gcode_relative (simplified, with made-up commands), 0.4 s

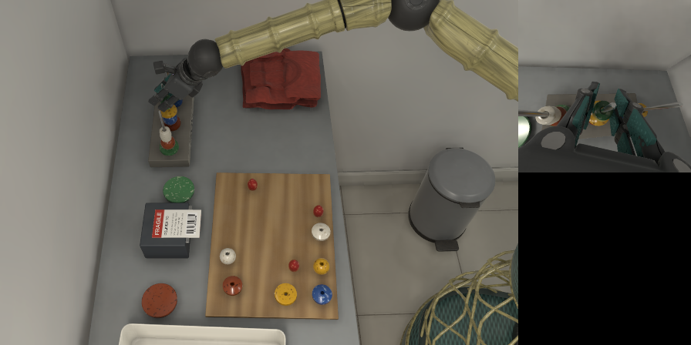R 1119 -290 148, 61 -6 -79, -10 -99 0, 29. Base. Camera 688 596 1234, 10 -54 -84, -98 -18 -1

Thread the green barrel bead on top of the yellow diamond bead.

G91 G1 X0.4 Y-0.1 Z-2.4 A0.0 B0.0 C-0.1 S41.1
